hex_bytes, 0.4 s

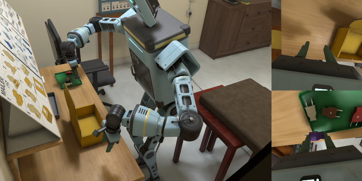R -361 989 1449, 18 98 -6, -41 13 90, 44. L -96 941 801, -22 97 5, -43 -14 89, 50. Base. Camera 1883, 3 61 80, 100 -5 0

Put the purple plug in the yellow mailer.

914322753800800800B028008008008008008008B9800800800
